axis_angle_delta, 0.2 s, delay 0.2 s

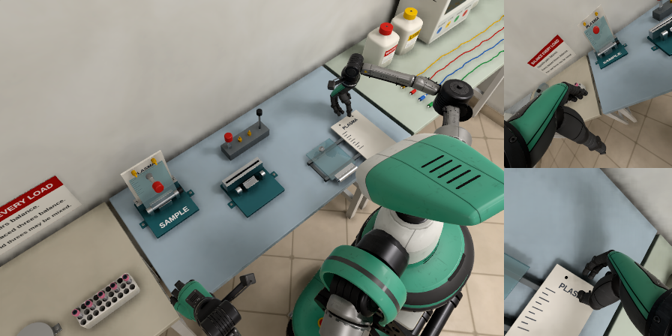R 460 -406 52, -54 11 -83, 81 -17 -55, 32, tips 15 23 124, 24 70 125, 6 70 125, -10 40 66, -21 39 59. L 336 467 222, 0 0 -100, -100 0 0, 96, tips 15 12 123, 21 -106 124, 4 -106 125, -13 -107 122, -28 -104 102. Base. Camera 79 531 1201, 36 -38 -85, -76 -65 -3

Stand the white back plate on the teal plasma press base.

right position: -0.1 0.0 -0.4; rotation: -0.75 -0.64 -0.16 0.1; gripper: 3.1; thumb: 0.0 0.0 0.0; index: 0.0 0.0 0.0; middle: 0.0 0.0 0.0; ring: 0.0 0.0 -0.1; little: 0.0 0.0 0.0
left position: 0.0 0.0 0.0
base: 0.0 0.0 0.0
